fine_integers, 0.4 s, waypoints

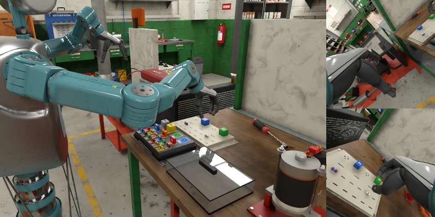R 660 -260 114, 9 0 -100, 100 0 9, 35, tips 15 22 124, 24 72 125, 6 72 125. L 443 187 288, 0 0 -100, -100 0 0, 96, tips 15 12 123, 21 -106 124, 4 -106 125. Base. Camera 72 -958 480, 45 82 -36, 87 -49 -2
65972,-26026,11355,21757,21748,986,3520,1470,2177,12397,2363,7215,12532,589,7179,12479,44252,18658,28826,-22227,22198,1,9600,1523,1198,12310,2116,-10567,12423,410,-10622,12529,0,0,0

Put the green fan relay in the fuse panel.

71834,-29651,7330,21711,21690,1048,3513,1465,2223,12397,2366,7204,12531,586,7183,12474,44257,18659,28813,-22234,22205,4,9600,1523,1198,12310,2116,-10567,12423,410,-10622,12529,-7,15,-1
